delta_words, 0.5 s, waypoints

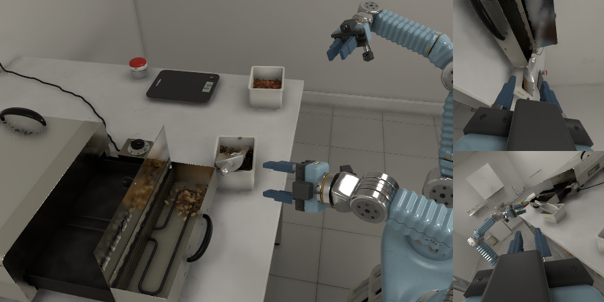R 275 596 1050, -56 8 -82, -75 38 55, 27. L 63 657 639, -79 30 53, 2 -86 52, 52. Camera 1668, -3 67 75, 100 5 0

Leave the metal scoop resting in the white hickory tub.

R right 0 L right 3 near 2 tipaway 0
